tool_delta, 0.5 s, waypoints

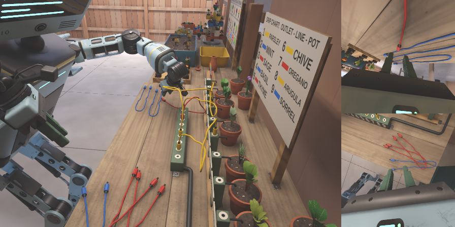R -244 304 409, 41 89 20, 46 -1 -89, 27. L -12 499 1073, -23 78 58, -85 13 -51, 27. Base. Camera 1370, 1 50 86, 100 -2 0

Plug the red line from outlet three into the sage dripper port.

R500500500 L501498557490486509500 B500500500
